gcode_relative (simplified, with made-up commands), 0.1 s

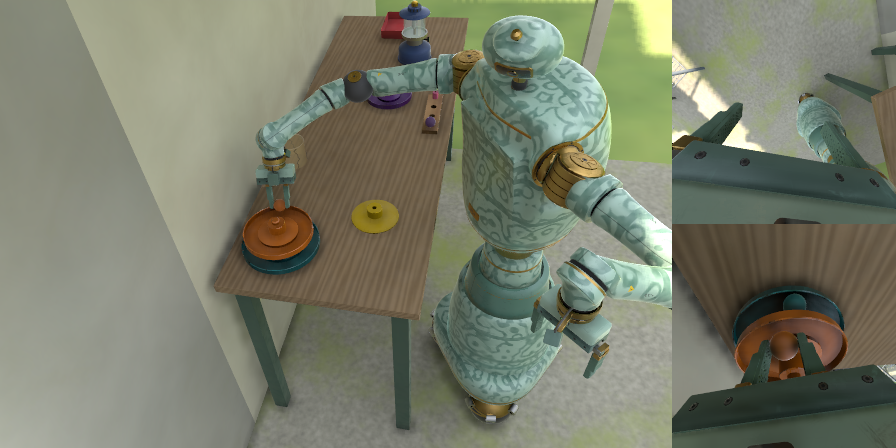R 650 -284 95, 12 31 -94, -94 35 0, 37. L 268 546 319, 0 0 -100, 29 -96 0, 110. Base. Camera 746 980 1246, -14 -69 -71, -95 30 -10

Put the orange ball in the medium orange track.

T1 G91 G1 X-0.5 Y-0.3 Z-4.6 A0.0 B0.0 C0.0 S33.9
